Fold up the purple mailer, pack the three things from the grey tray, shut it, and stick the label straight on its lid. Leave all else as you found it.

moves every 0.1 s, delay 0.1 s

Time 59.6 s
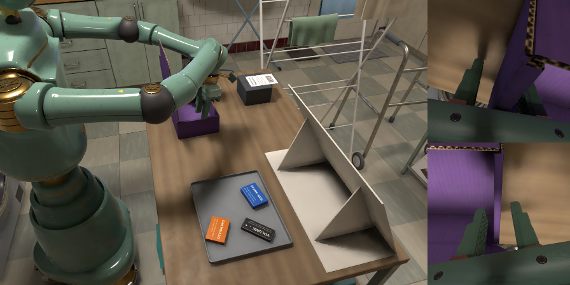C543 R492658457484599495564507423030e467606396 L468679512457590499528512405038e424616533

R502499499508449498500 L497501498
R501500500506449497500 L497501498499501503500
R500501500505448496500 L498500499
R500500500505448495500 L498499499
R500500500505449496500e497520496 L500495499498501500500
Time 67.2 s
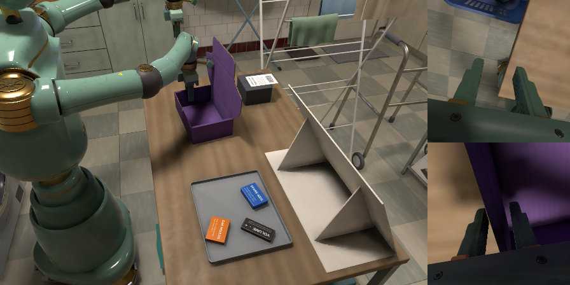C543 R479672503500600500531500405028e453613436 L464640565500600500526500403038e393598574

R499462490
R497468479500499500500
R497476467
R498482459
R511491451500500499500
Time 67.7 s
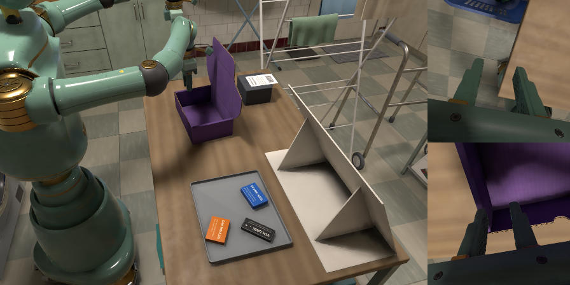C543 R478656494501600500533500406028e460605426 L464640565500600500526500403038e393598574

R525499447501500498500
R532503444501500497500
R534503444501500497500
R534503444501500497500
R533503445501500497500
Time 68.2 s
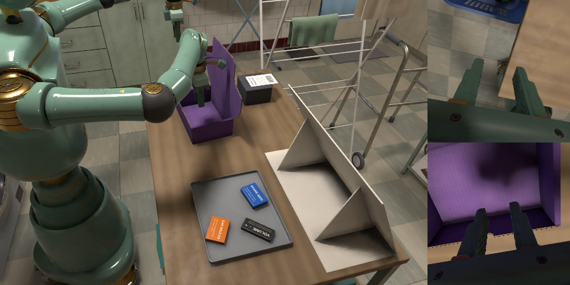C543 R492655466506600503533501406028e467605398 L464640565500600500526500403038e393598574

R533503445500500496500
R533503444500500496500
R532501444
R529500444500501499535e492507466
R525500449500506499500
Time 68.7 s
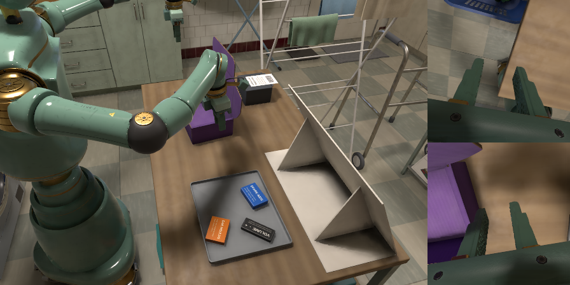C543 R509656437511599504533500406028e465608375 L464640565500600500526500403038e393598574

R522500454500514500500
R517499463500524500500
R512498471499531500500
R510498474499535500500
R510498475499536499500
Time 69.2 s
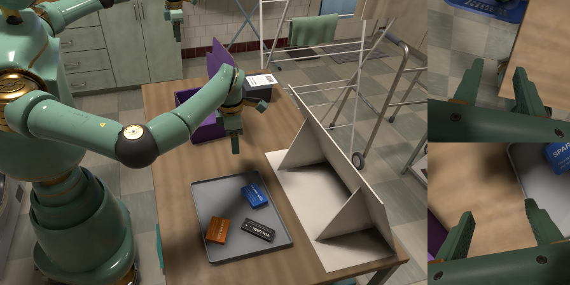C543 R518656416512599500496500400063e461608365 L464640565500600500526500403038e393598574

R510498474500535499500
R510498474500535500500
R510498474500535500500
R510499475499535500500
R510498475499535500500
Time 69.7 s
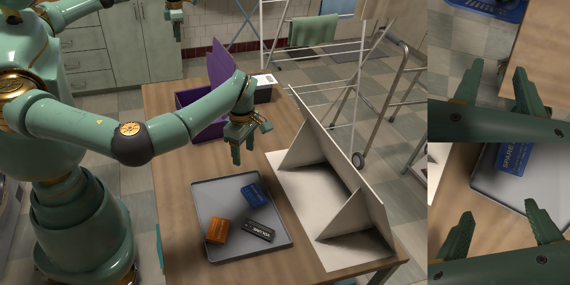C543 R524656401509599492431500427063e461604363 L464640565500600500526500403038e393598574

R509501476500534500500
R508518476500524499500
R507533479500514499500
R505526486
R502510495
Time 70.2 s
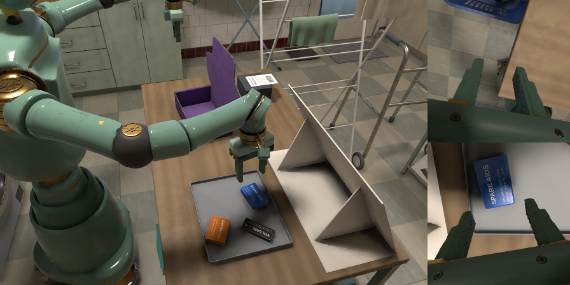C543 R528664391505599489409500458063e461606363 L464640565500600500526500403038e393598574

hold
hold
R502510492
R505522486
R504528488500501500500
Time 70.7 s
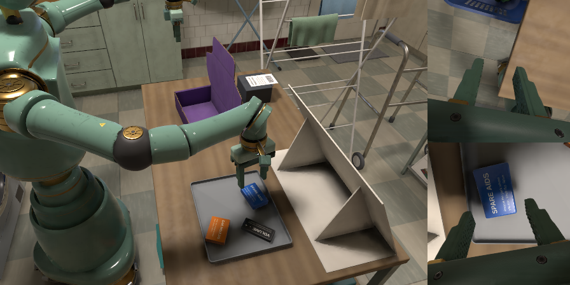C543 R529670387505599489410500457063e461609363 L464640565500600500526500403038e393598574

R502526494
R500520498
R499515500
R499508500
hold
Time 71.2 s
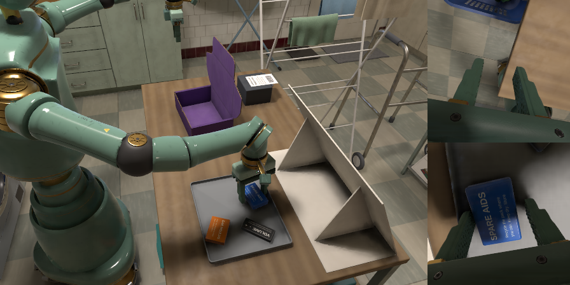C543 R530679386505599489409500458063e461614365 L464640565500600500526500403038e393598574

R500499500
R500499500500500500460
R500499500500500500460
R499499500500500500460
R499499500500500500490
R500499500500500500490
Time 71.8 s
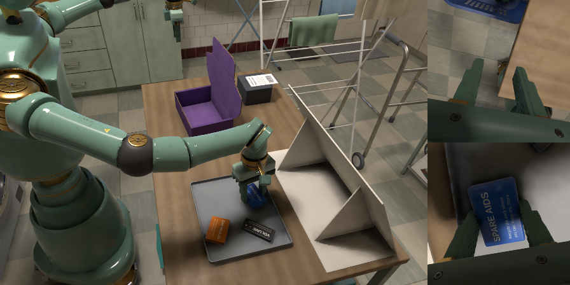C543 R530680386505599489409500458049e461614365 L464640565500600500526500403038e393598574

R500499500500500500490
hold
hold
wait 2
R499481501
R498462504
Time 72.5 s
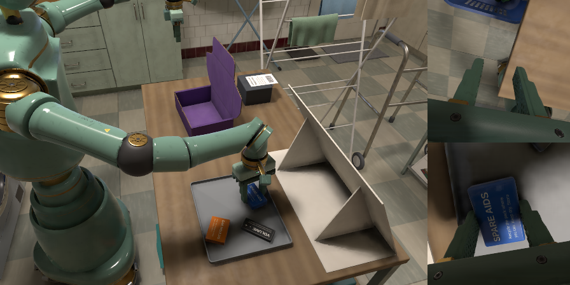C543 R530679386505599489409500458049e461614365 L464640565500600500526500403038e393598574

R493450516
R488451527500498500500
R487465531499487500500
R488482529500476501500
R489494526500468501500
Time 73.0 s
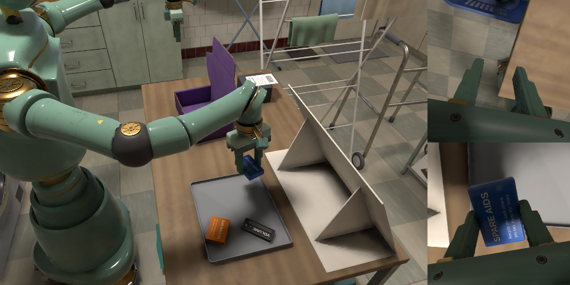C543 R526658397507599489415501447049e461605363 L464640565500600500526500403038e393598574

R489497524500465501500
R489498525500464500500e500501500
R489498525501464500500
R490498525501464500500
R489499524500465501500
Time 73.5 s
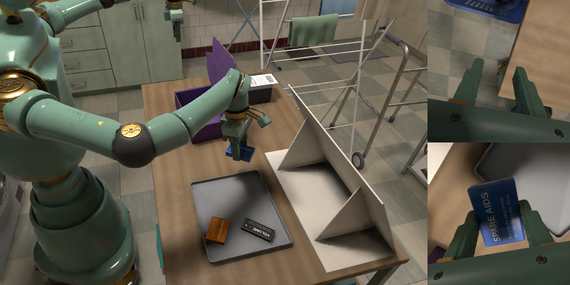C543 R520657410512599496463500407049e461606363 L464640565500600500526500403038e393598574

R489499525500465500500
R489499525500465500500
R487498528500468500500
R484499533500473500500
R479499543500484500500
